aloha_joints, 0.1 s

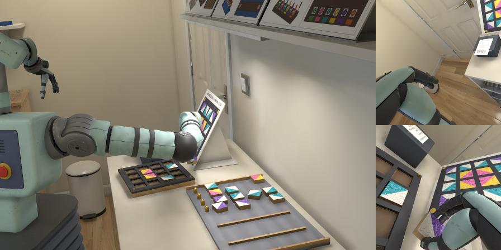R joints 32 73 -25 88 89 -62 22, 544 -438 71, 0 0 -100, 98 18 0, 35, tips 13 15 105, 18 62 106, 3 63 105. L joints 146 59 -97 118 126 -88 113, 402 54 379, 0 0 -100, -100 0 0, 81, tips 13 10 103, 18 -89 104, 3 -90 105. Torso joints 255. Base. Camera -1067 -868 717, 92 25 -29, 24 -97 -8
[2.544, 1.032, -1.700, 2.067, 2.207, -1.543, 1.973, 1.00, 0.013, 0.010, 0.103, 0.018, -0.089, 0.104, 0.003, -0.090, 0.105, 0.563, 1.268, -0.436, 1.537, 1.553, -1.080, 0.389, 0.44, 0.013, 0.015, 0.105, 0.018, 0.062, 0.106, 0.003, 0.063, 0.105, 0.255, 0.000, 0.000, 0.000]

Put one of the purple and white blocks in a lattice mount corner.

[2.544, 1.032, -1.700, 2.067, 2.207, -1.542, 1.973, 1.00, 0.013, 0.010, 0.103, 0.018, -0.089, 0.104, 0.003, -0.090, 0.105, 0.685, 1.140, -0.489, 1.469, 1.609, -1.134, 0.212, 0.25, 0.014, 0.028, 0.102, 0.018, 0.054, 0.104, 0.003, 0.058, 0.104, 0.255, 0.000, 0.000, 0.000]
